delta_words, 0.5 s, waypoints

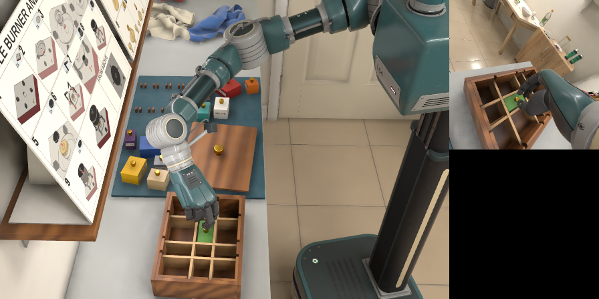R -46 951 752, 5 100 -8, 56 -9 -82, 10, tips 14 33 124, 24 56 125, 6 60 126, -10 41 58, -21 38 56. Base. Camera 1043, 0 70 72, 100 0 0

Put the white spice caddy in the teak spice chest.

R right 14 up 11 away 191 tipaway 1 cw 3 tipleft 1 open 11t501496500i499507500m501505499r500499507l500501503 B500500500
